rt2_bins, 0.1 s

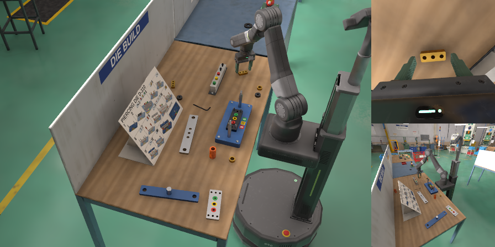R 377 -422 32, 1 0 -100, 79 61 1, 74. Base. Camera 82 1444 1493, 24 -65 -72, -95 -32 -2

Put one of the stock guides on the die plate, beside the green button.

0 128 128 124 128 128 128 84 128 128 128
